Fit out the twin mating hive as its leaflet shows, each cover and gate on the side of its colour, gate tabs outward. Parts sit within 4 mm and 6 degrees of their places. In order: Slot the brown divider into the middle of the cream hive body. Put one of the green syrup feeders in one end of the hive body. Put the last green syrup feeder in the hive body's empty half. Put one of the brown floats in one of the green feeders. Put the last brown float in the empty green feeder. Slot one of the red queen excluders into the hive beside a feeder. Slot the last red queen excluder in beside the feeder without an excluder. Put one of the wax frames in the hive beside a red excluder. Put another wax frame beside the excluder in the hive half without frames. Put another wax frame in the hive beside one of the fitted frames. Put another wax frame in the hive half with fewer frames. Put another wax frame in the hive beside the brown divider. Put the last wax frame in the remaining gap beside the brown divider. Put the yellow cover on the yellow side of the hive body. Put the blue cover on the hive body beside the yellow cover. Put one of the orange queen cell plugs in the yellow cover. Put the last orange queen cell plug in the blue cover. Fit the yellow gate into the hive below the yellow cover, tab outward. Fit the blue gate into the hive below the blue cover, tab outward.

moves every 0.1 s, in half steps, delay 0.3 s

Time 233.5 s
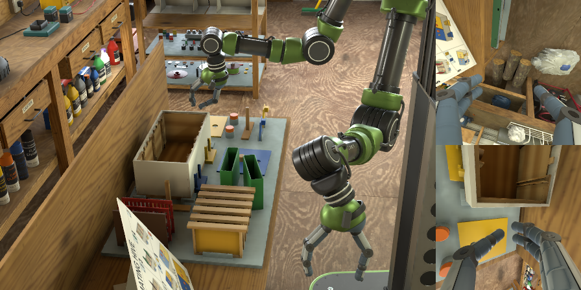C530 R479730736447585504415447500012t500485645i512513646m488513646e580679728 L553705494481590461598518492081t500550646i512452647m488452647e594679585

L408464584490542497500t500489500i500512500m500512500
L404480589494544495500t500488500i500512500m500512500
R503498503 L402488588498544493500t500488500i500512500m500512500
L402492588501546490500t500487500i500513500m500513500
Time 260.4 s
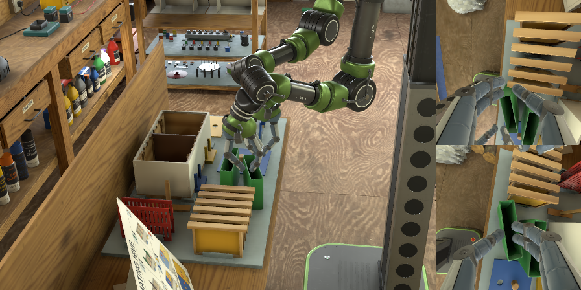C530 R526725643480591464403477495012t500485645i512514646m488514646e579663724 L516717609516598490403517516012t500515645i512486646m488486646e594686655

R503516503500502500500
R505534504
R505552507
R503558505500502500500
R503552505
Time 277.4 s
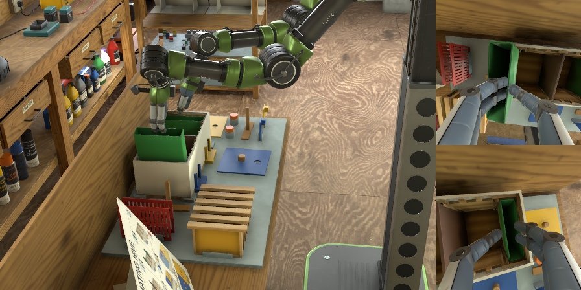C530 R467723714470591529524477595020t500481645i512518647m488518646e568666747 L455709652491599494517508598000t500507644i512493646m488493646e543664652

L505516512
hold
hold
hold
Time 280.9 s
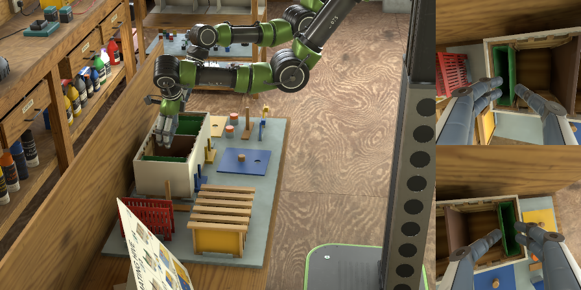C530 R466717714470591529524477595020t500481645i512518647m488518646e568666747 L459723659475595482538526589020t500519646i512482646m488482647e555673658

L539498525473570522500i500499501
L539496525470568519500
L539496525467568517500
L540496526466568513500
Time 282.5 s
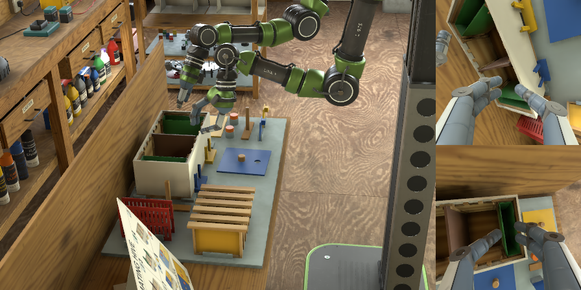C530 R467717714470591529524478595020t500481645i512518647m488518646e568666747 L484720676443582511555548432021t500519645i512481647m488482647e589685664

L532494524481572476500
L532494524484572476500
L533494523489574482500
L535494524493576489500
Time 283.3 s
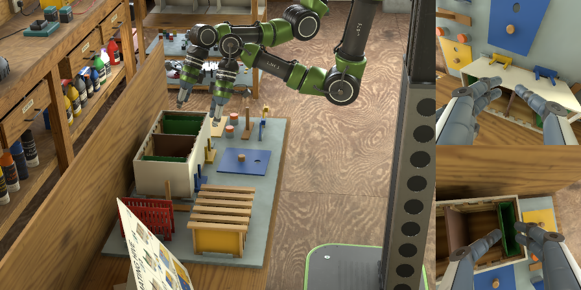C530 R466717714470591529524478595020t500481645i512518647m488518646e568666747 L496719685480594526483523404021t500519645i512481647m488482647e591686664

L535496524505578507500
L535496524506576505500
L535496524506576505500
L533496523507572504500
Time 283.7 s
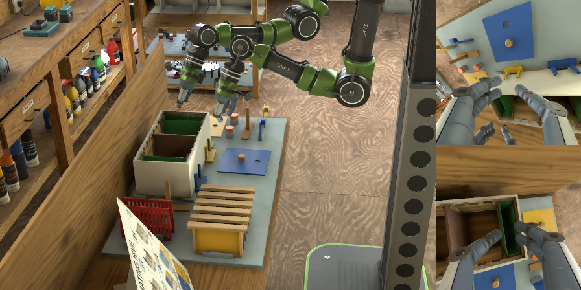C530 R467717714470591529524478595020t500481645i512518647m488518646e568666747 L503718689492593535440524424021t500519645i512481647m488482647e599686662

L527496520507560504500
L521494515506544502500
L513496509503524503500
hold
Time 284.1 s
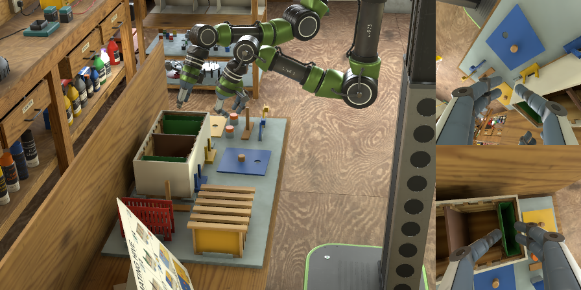C530 R466717714470591529524478595020t500481645i512518647m488518646e568666747 L508717694507592539412524460021t500519645i512481647m488482647e601686661

L503498503500502500500
hold
hold
hold
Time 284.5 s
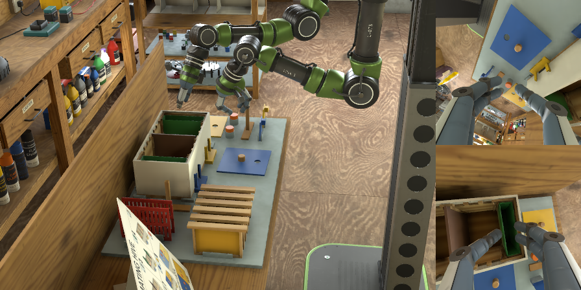C530 R466717714470591529524478595020t500481645i512518647m488518646e568666747 L510717695512591539406523474021t500519645i512481647m488482647e602686661

B500504500
B500512500
B500521500
B500529500
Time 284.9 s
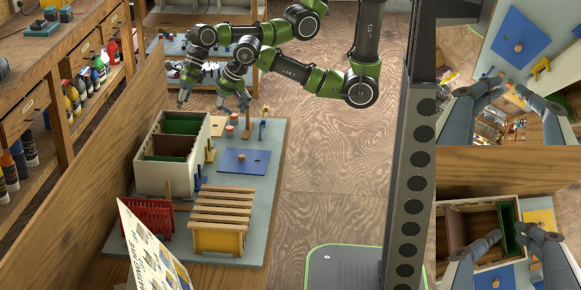C530 R466717714470591529524478595020t500481645i512518647m488518646e568666747 L510717695512591539406524474021t500519645i512481647m488482647e601686661

B500536501
B500543501
L501500496 B500549501
B500554500
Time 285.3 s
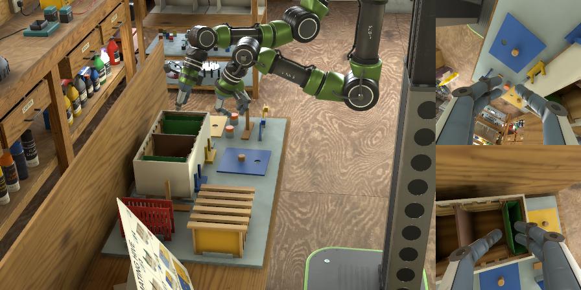C530 R465717706470591529524478595020t500481645i512518647m488518646e566666735 L509717686512591539406524474021t500519645i512481647m488482647e599686649

B500558500
B500561501
B500563501
B500563501
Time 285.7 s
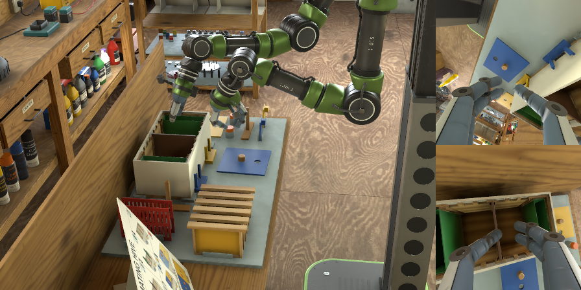C530 R461717683470591529523478595020t500481645i512518647m488518646e562666713 L505717664512591539407524473021t500519645i512481647m488482647e595686627

B500562501
B500560501
B500558501
B500553501
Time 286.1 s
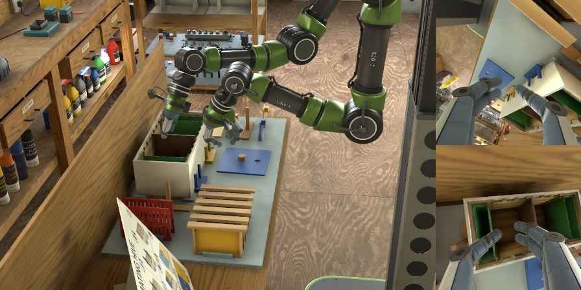C530 R456717656470591529523477595020t500481645i512518647m488518646e557666686 L500717637512591539407524473021t500519645i512481647m488482647e591686600

B500547500
B500541500
B500535500
B500527501
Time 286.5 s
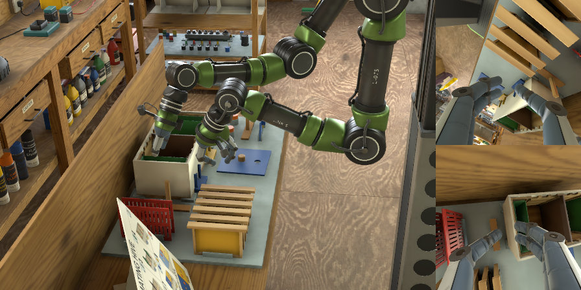C530 R452717632470591529523477595020t500481645i512518647m488518646e553666664 L496717613512591539407524473021t500519645i512481647m488482647e587686578

B500518500
B500510500
hold
hold
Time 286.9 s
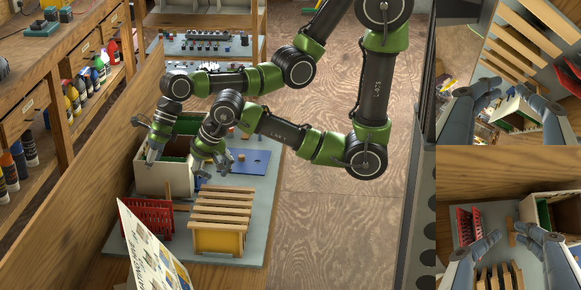C530 R450717618470591529523477595020t500481645i512518647m488518646e551666652 L494717599512591539407524473021t500519645i512481647m488482647e585686566

hold
hold
hold
hold
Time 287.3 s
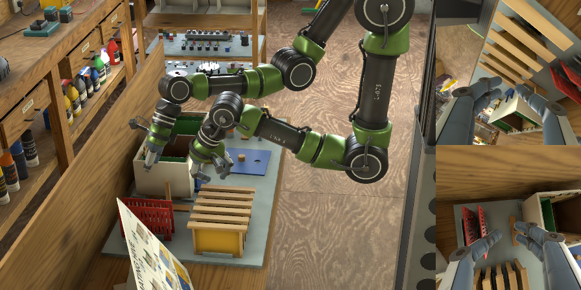C530 R450717618470591529523478595020t500481645i512518647m488518646e551666651 L494717599512591539407524473021t500519645i512481647m488482647e585686565

hold
hold
hold
R513500522500490497500
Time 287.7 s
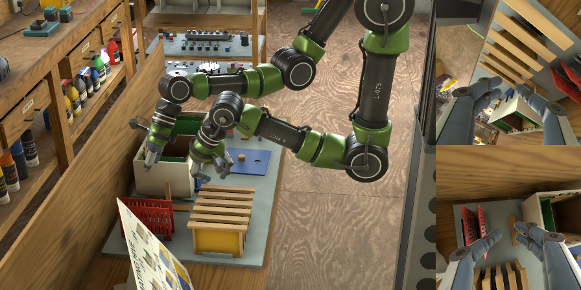C530 R450717617469591529523477595020t500481645i512518647m488518646e551666651 L494717598512591539407524473021t500519645i512481647m488482647e585686565

R526500543500476494500
R543504573499460489500
R553504595500448487500
R562506610501440483500
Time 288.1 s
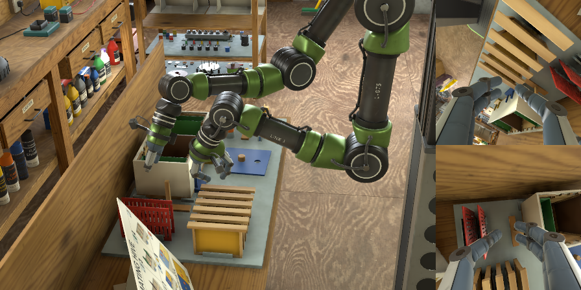C530 R450717619469591528520477595020t500481645i512518647m488518646e552667653 L494717598512591539407524473021t500519645i512481647m488482647e585686565

R565506615504438485500
R568508618507436498500
R569510616508436512500
R572510616513436522500
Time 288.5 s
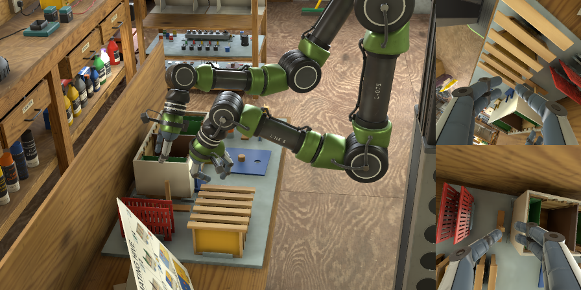C530 R459718635469593519487476596020t500481645i512518647m488518646e559673663 L494717598512591539407524473021t500519645i512481647m488482647e585686565

R572508616521438525500
R570508615529440525500
R569510614536442520500
R568510615544444513500
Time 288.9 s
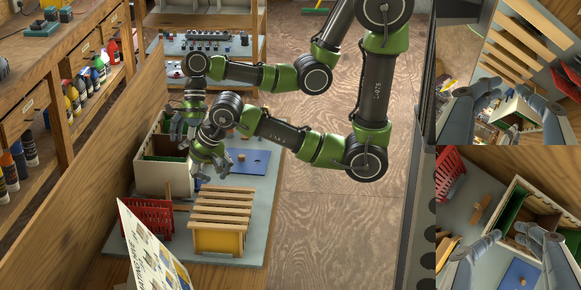C530 R471720655456590509453469583020t500481645i512518647m488518646e574681672 L494717598512591539407524473021t500519645i512481647m488482647e585686565

R568510615549448507500
R566508614552450500500
R566508614554450496500
R566508614555450491500
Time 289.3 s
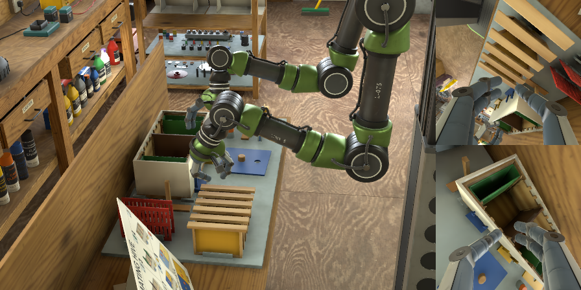C530 R482721676442581509434447553021t500481645i512518647m488518646e588685675 L494717598512591539407524473021t500519645i512481647m488482647e585686565

R566508614557450488500
R566508614554450483500
R566508614549450476500
R565506615543448471500
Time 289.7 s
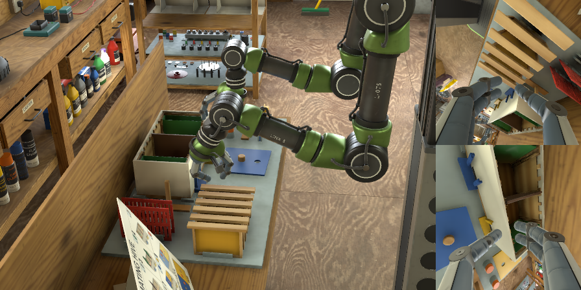C530 R493723696440578516422438512021t500481645i512518647m488518646e598686675 L494717598512591539407524473021t500519645i512481647m488482647e585686565

R564506617537446466500
R564506617530442465500
R565506618521440466500
R565504615510440469500
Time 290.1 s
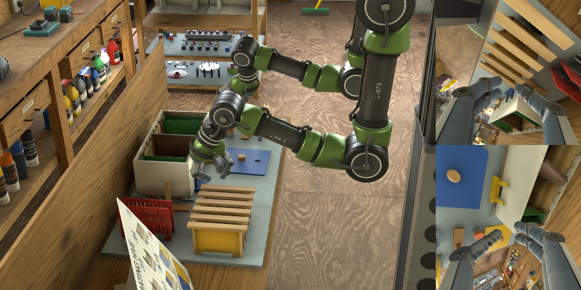C530 R504724716445581519418451469021t500481645i512518647m488518646e602686675 L494717598512591539407524473021t500519645i512481647m488482647e585686565

R562504610504442474500
R550504590503452484500
R538504566505464494500
R523502538506480500500
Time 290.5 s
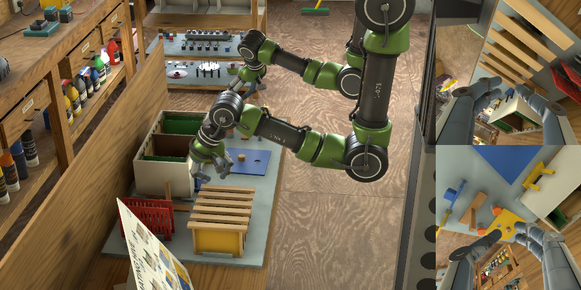C530 R515726736456589509428471437021t500481645i512518647m488518646e600686677 L494717598512591539407524473021t500519645i512481647m488482647e585686565

hold
R505498504
hold
hold
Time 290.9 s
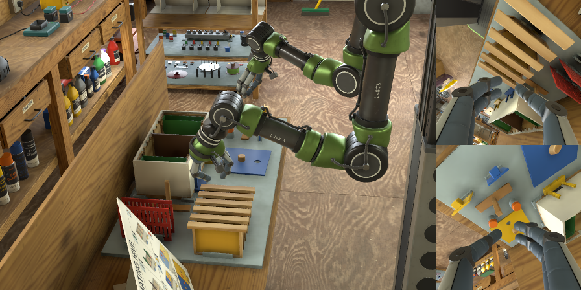C530 R521727747459591502442475423021t500481645i512518647m488518646e600686678 L494717599512591539407524473021t500519645i512481647m488482647e585686565

hold
hold
R501498498
R501498496
hold
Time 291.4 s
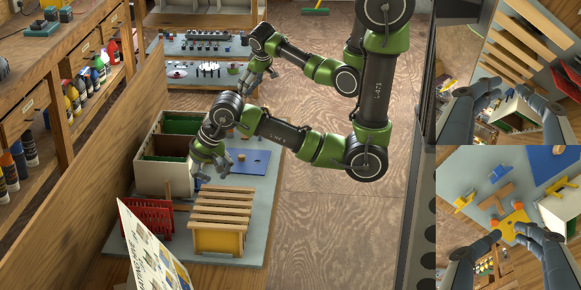C530 R522726748459591503442476422021t500481645i512518647m488518646e600686678 L494717598512591539407524473021t500519645i512481647m488482647e585686565

hold
hold
R501516498
R501534498
R503556497
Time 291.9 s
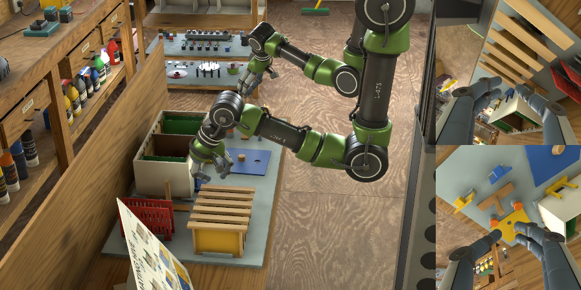C530 R521726747459591503442476422021t500481645i512518647m488518646e600686678 L494717598512591539407524473021t500519645i512481647m488482647e585686565

R504562498
R504558498
R504542498
R501524498
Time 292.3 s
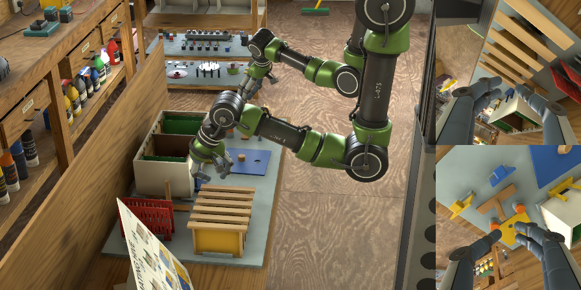C530 R521735747459591503442476422021t500481645i512518647m488518646e601686677 L494717598512591539407524473021t500519645i512481647m488482647e585686565

hold
R501500498
hold
hold
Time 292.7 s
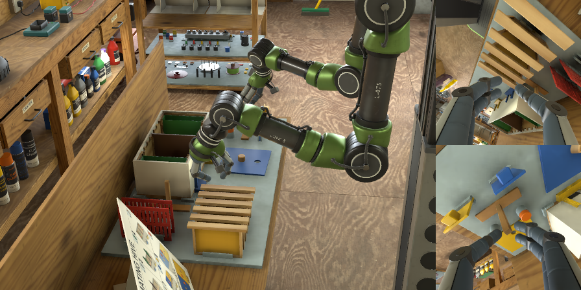C530 R521741747459591503442476422021t500481645i512518647m488518646e601686677 L494717598512591539407524473021t500519645i512481647m488482647e585686565

R503498500t500503500i500496500m500497500 L491502508
R502498501t500504500i500495500m500496500 L478506520
R502498501500502500500t500504500i500495500m500496500 L461510537
Rt500504500i500495500m500496500 L449514548
Rt500504500i500495500m500496500 L438516558
